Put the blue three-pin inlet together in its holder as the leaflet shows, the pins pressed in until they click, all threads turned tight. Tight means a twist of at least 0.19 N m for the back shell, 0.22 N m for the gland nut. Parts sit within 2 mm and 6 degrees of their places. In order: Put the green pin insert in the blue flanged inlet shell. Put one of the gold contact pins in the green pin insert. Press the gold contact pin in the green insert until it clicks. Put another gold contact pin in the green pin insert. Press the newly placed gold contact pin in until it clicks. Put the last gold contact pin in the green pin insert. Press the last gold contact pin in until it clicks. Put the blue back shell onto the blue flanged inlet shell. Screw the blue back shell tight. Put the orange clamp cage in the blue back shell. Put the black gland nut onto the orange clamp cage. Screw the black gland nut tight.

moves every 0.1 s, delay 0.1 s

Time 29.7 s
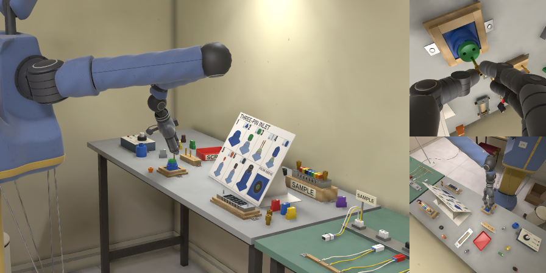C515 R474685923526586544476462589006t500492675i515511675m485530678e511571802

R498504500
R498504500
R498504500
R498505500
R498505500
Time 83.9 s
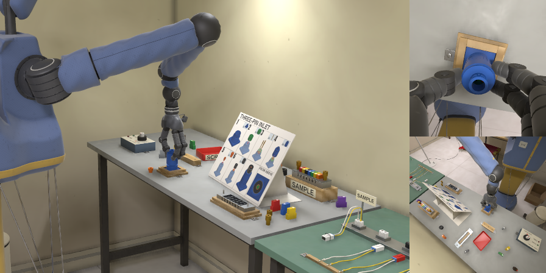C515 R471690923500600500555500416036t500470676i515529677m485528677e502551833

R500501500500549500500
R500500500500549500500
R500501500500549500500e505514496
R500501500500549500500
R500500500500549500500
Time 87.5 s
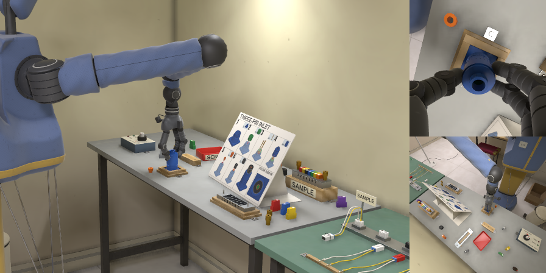C515 R471690922500600501561499579036t500470676i515529677m485528677e508567827

Rt500513496i500489497m500490497
R499500499499499500500t500505499i500496499m500496499
R499501499499497500500t500499500i500501500m500501500
R499500500500492500500t500498500i500502500m500502500
R499500500500481500500t500497500i500503500m500503500
R499500499500470500500t500497500m500503500
R499499500500460499500e498492502
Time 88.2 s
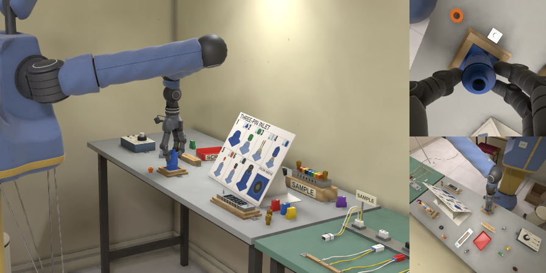C515 R471690922499600500539500592043t500466676i515532678m485532678e507566828

R499498500500454499500t500499500i500501500
R499497501500451500500t500499500i500502500m500502500e498490501
R499498500500451500500m500502500
R500498500500451500500t500499501e497490503
R499499500500450500500t500499501
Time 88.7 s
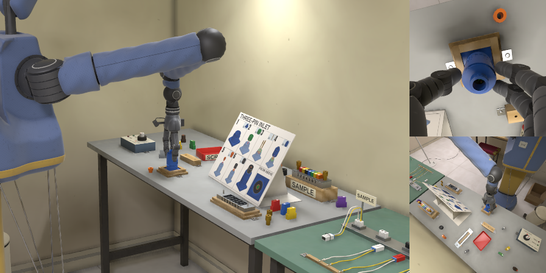C515 R471690922500600501456499590047t500464676i515534678m485534678e506560829

R500498500500450500500m500501500
R499498501500450500500e496490505
R499498501500451499500
R499498501500451499500
R499498500500450500500e496490504
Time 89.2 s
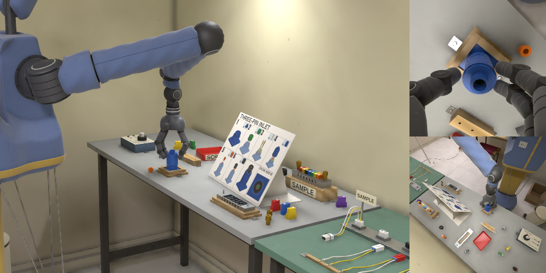C515 R471690922500600500405500530048t500464677i515535678m485535678e504555831

R499498501499450500500
R498498501500451500500
R498498501500451500500e496489504
R498498500500450500500
R498498501500450499500
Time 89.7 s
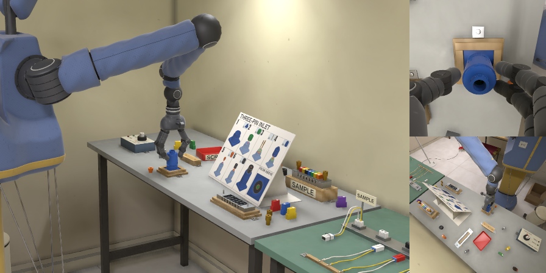C515 R471690923499600500422499437048t500464677i515535678m485535678e501548834

R498498500500451499500e494489507
R498498500500451500500
R498498500500450500500e494488506
R499498500500450500500
R499498500500450500500e493488506
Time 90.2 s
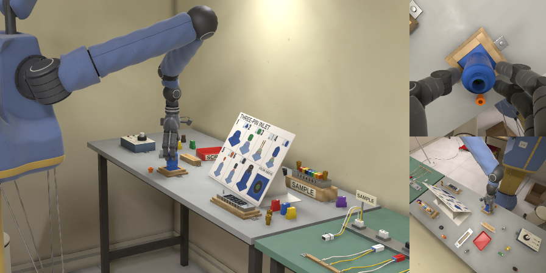C515 R471689923500600500500500400048t500464677i515535678m485535678e498541837

R498499500500451500500
R498499500500451500500
R498499500500452500500
R499499499500457500500e504507497
R498498500500466500500e513523489
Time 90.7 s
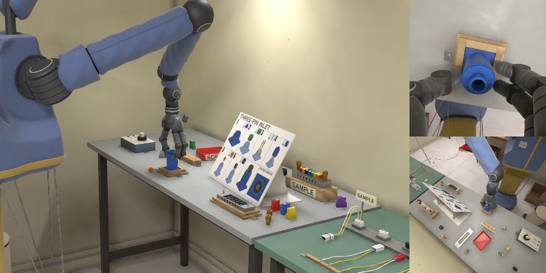C515 R471689923500600500575500434048t500464677i515535678m485535678e496537839

R499499500500480500500e512523490
R499499500
hold
hold
Rt500505500i500497501m500497501e504508498
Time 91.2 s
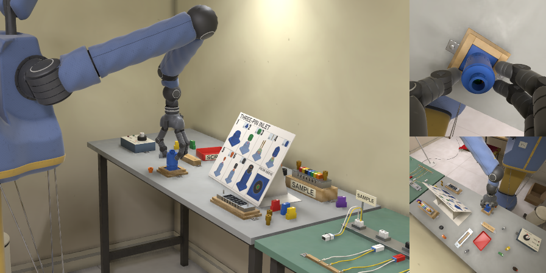C515 R471689923500600500586500449048t500464677i515535678m485535678e499542837

Ri500496501m500496501e506513496
Rt500505500i500495500m500495500e507515495
Rt500502500i500494500m500494500e506514495
R499499500500501499500t500500499i500494500m500494500
R498500500i500495500m500500499
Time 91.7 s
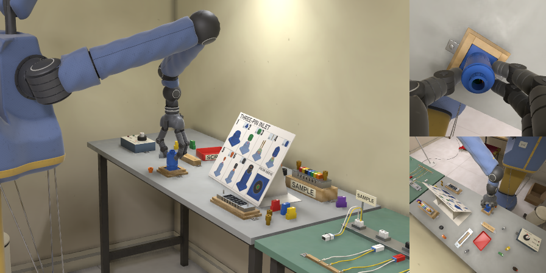C515 R471689922500600500585500448039t500467677i515529679m485530679e501547834

R498500500500502500500t500508498i500496498m500495498
R498501500500504500500t500515496i500492497m500491497
R499501500500510500500t500520494i500488496m500486496
R499501500500517500500i500487496
R500501500500527500500t500517495
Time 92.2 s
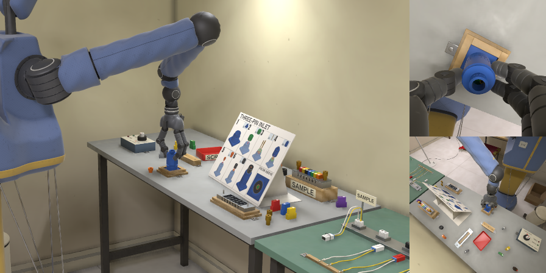C515 R471690923500600500577500437036t500470676i515528678m485529678e502549834

R500501500500535500500
R499501500500543500500e505512496
R499501499500547500500
R499501499500549500500
R500501499500549500500e505514495
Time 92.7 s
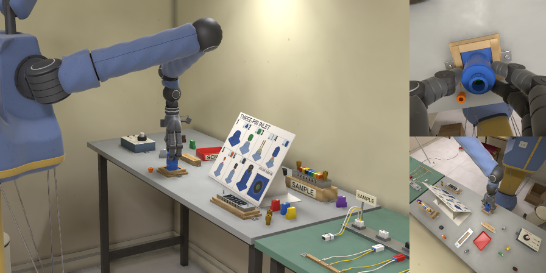C515 R471690923500600500514500401036t500470676i515528678m485529677e504554832

R500500499500549500500
R499500499500549500500
R499501499500550500500e504514496
R499501499500549500500e502508498
R499500499500548500500e501504499
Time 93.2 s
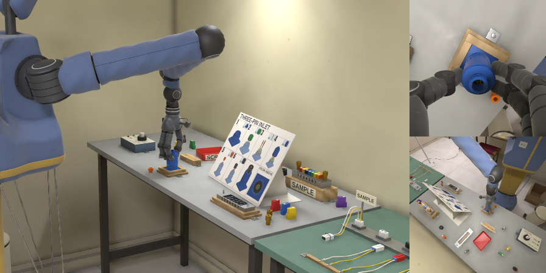C515 R471690923499600500433500426036t500470676i515528677m485529677e505559830

R499501499500548500500
R499501499500548500500e503510497
R499500498500549500500
R499501498499549500500
R498501499499549500500e503512498
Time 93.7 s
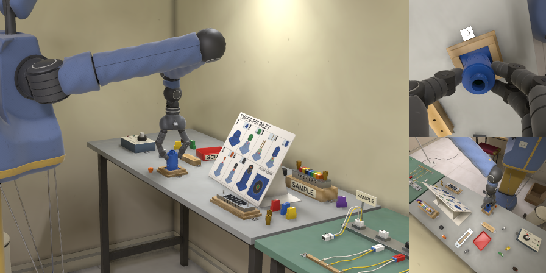C515 R471690922499600500400499502036t500470676i515528677m485529677e507563829

R498501499500549500500
R498501499500549500500
R498500498500549500500e503512496
R498500499500549500500
R498501499500543500500e500501500
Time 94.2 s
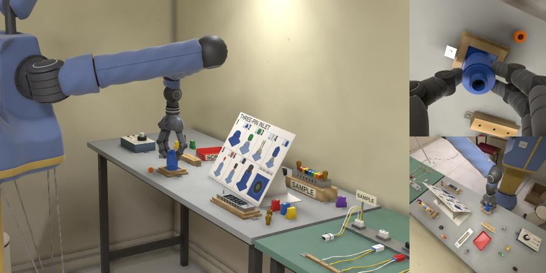C515 R471690922499600501431499572036t500470676i515528678m485529677e508567827

R498501499500536500500
R498500499499528500500
R498500499500522500500e498497503
R498501499500519500500e496485504
R498500499500518500500
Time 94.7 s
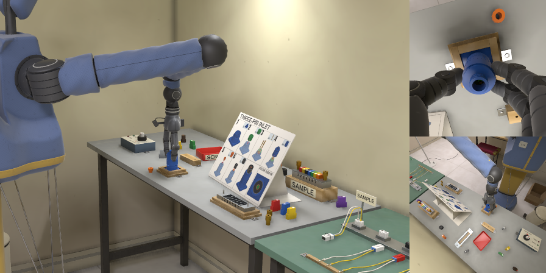C515 R471690922500600501480499598036t500470676i515528677m485529678e507564828

R499498500500499500500e501503498
Re502506497
hold
hold
hold
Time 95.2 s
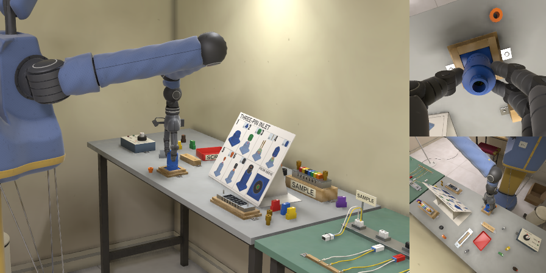C515 R471690922499600501479499598036t500470676i515528677m485530678e507565828

Rt500514496i500489497m500487497
Rt500506499i500495499m500495499
Rt500499500i500501500m500501500
Rt500498500i500502500m500502500
Rt500497500i500503500m500503500
R498496500t500496500i500504500m500504500
R498488500t500493500i500509500m500507500
R499479500i500509500m500505500
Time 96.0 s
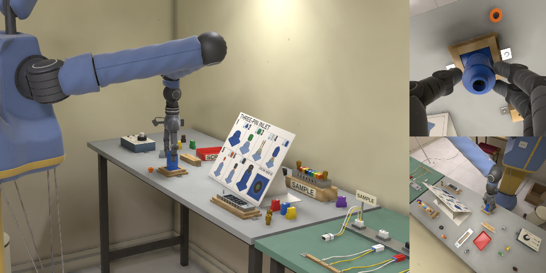C515 R471688922499600501479499598047t500464676i515534678m485535678e507564827

R499474500i500505500
R499474500t500498500e495478497
R498479501e494474499
R498485501e494479501
R499492500e497490500
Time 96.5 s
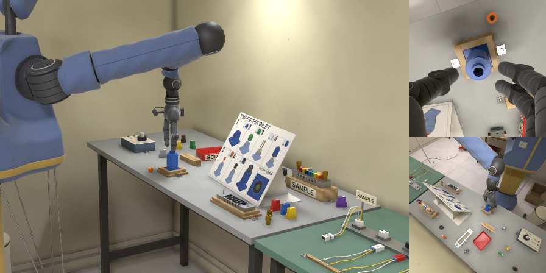C515 R471677922500600501479499598055t500460676i515539678m485538678e505553826

R499497499
hold
hold
R489502500503499497500t500504500i500496500m500496500
R478507499506499493500t500512500i500488500m500488500
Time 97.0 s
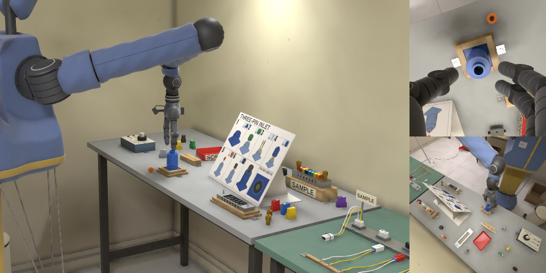C515 R470677922501600502479498598054t500461676i515538678m485538678e504552826

R469513498510499488500m500488500
R465516498513498485500t500501500i500499500m500499500
R464519498514498483500t500507498i500495499m500495499
R466520498513498484500t500501500i500499500m500499500e493510539
R470520499511498486500t500508499i500494499m500493499e492511543
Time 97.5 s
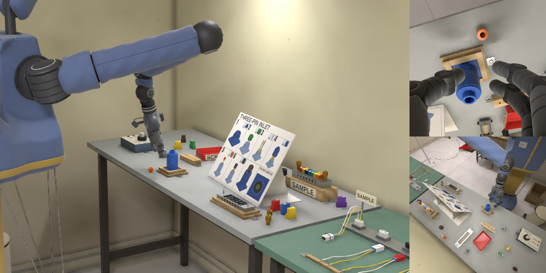C515 R454686922525594523474484595032t500473676i515528677m485527678e503556838

R475519499509498489500t500512497i500491498m500490498e491514542
R482516499506499493500t500500501i500500501m500499500e494514530
R489512499t500504499i500496499m500496499
Rt500494502i500502501m500504501
R497501500m500503501
